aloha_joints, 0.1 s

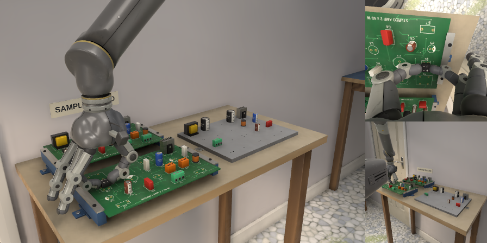R joints -6 58 2 79 -14 48 -56, 705 88 34, 2 2 -100, 63 78 3, 17, tips 0 -22 158, 30 103 172, 0 18 160, -30 103 172. Torso joints 849. Base. Camera 395 658 404, 21 -92 -34, -98 -21 -2
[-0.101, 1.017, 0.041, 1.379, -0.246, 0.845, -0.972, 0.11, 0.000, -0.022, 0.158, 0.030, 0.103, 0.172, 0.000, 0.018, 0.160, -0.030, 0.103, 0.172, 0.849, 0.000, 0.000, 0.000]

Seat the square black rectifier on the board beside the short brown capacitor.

[-0.101, 1.025, 0.041, 1.377, -0.244, 0.837, -0.969, 0.01, 0.000, -0.019, 0.156, 0.030, 0.104, 0.172, 0.000, 0.014, 0.159, -0.030, 0.102, 0.173, 0.849, 0.000, 0.000, 0.000]
